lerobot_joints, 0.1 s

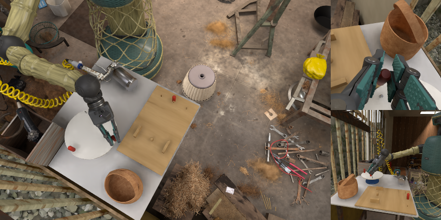R joints 71 23 112 91 42 67 41, 961 74 152, 67 30 -68, 41 -91 0, 17. Torso joints 553. Base. Camera 1184 279 1054, -35 1 -94, 2 100 0
{"j1.pos": 71.1, "j2.pos": 22.9, "j3.pos": 112.5, "j4.pos": 90.9, "j5.pos": 41.5, "j6.pos": 66.6, "j7.pos": 40.7, "grip.pos": 15, "t1.pos": 553.4, "forward.pos": 0.0, "left.pos": 0.0, "turn_left.pos": 0.0}

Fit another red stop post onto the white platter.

{"j1.pos": 70.6, "j2.pos": 24.3, "j3.pos": 112.4, "j4.pos": 92.8, "j5.pos": 41.5, "j6.pos": 66.7, "j7.pos": 41.2, "grip.pos": 8, "t1.pos": 553.3, "forward.pos": 0.0, "left.pos": 0.0, "turn_left.pos": 0.0}
